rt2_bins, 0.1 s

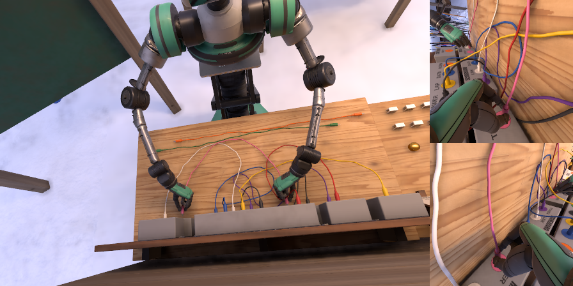R 642 -284 48, 77 -26 -58, 0 92 -40, 2, tips 16 34 124, 16 58 126, 6 45 63, -10 43 56, -22 42 51. L 647 153 48, 73 8 -68, 4 99 16, 2, tips 15 -34 124, 16 -58 126, 7 -45 63, -10 -43 56, -22 -42 51. Base. Camera 750 26 1021, -37 -14 -92, 8 98 -18

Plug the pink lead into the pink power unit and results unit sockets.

0 131 128 128 127 126 132 255 128 128 128 128 128 128 128 128 128 128 128 128 128 128 128 130 128 129 128 128 128 255 128 128 128 128 128 128 128 128 128 128 128 128 128 128 128 128 128 128
